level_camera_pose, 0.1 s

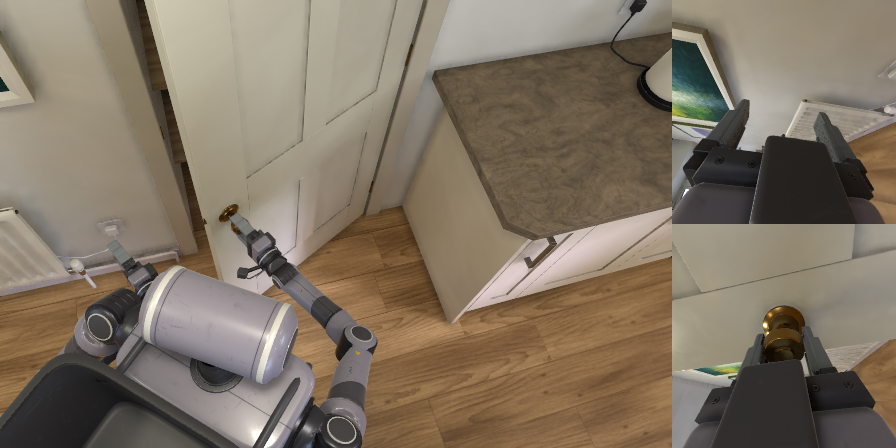R -153 1348 701, -69 -1 73, -2 100 0, 50. L -464 1379 609, -69 -1 73, -1 100 0, 94. Camera 2166, 8 88 47, 100 -9 0
R462837425431499573498600500050 L384845402431499573499600500094

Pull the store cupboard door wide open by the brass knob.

R462837425431499573499600500040
